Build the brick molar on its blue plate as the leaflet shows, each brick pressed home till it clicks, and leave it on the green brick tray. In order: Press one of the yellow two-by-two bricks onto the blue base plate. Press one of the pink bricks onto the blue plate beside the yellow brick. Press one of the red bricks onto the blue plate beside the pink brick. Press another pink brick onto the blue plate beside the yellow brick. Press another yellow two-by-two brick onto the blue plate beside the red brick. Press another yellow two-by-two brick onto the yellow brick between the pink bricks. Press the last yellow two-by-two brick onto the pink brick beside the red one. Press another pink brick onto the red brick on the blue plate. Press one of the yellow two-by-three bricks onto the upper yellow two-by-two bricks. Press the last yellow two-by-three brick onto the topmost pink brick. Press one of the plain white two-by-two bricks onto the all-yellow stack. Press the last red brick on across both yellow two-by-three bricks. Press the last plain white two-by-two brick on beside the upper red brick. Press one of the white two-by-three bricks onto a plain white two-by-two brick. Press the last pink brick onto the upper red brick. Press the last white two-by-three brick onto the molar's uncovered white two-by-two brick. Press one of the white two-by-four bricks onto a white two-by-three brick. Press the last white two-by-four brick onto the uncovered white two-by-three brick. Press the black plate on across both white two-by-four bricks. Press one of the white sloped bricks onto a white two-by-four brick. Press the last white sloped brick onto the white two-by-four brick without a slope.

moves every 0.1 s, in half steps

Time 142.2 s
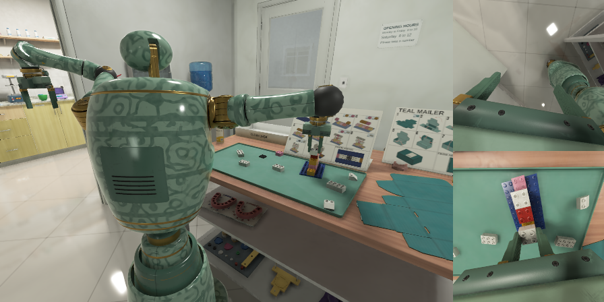C521 R597586475500600501587500450030e572521407 L298532490500600500600500491110e361501513

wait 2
R499500498
hold
R499504498
R500510500
R500514500
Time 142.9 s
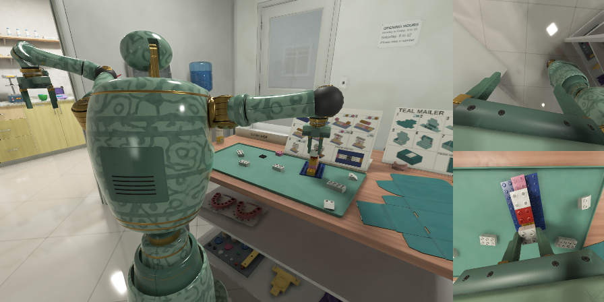C521 R597588475500600501587500450030e572521407 L297532490500600500600500491110e361501513

R502516499
R503514501
R501512502
R499512503e502510503
R500512500
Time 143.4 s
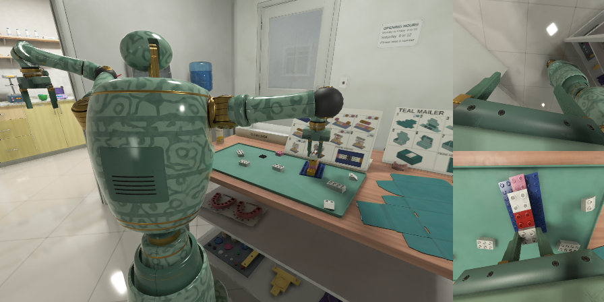C521 R598592475500600501587500450030e572523408 L297532490500600500600500491110e361501513

R500514500
R499520498
R499524498
hold
hold
